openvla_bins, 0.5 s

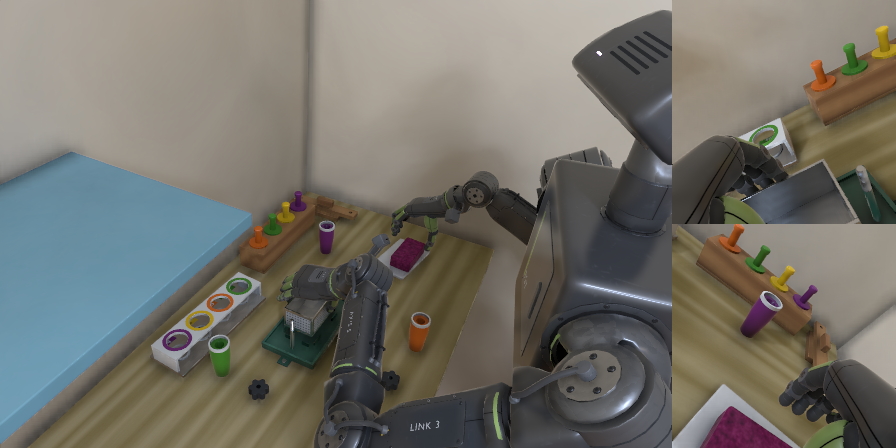R 185 35 1252, -16 76 62, -84 -44 32, 71, tips 15 4 125, 21 90 126, 4 90 125, -12 91 122, -27 91 109. L -47 155 1059, -10 61 78, 88 43 -22, 61, tips 16 -8 125, 21 -85 125, 4 -85 125, -13 -85 121, -28 -102 104. Base. Camera 817, 5 -82 -58

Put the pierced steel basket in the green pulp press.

124 148 144 115 140 110 189 128 128 128 128 128 128 128 128 128 128 128 128 128 128 128 127 142 138 129 128 126 123 128 128 128 128 128 128 128 128 128 128 128 128 128 128 128 128 128 128
